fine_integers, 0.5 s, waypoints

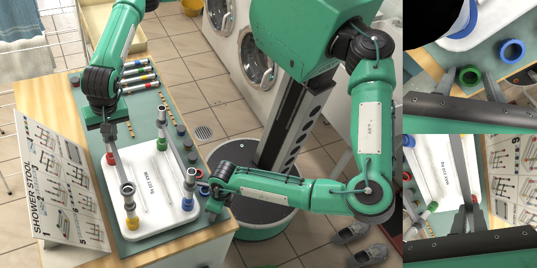R 735 -19 1106, 0 1 -100, 98 -19 0, 13. L 521 243 863, 0 0 -100, -82 -57 0, 53. Base. Camera 921 592 1906, -41 -48 -78, -82 56 8
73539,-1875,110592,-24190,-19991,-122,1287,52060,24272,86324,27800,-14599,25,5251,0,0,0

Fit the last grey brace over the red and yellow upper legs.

73583,-1809,109722,-24196,-19985,-132,0,52060,24282,86340,27800,-14599,27,5251,6,1,3
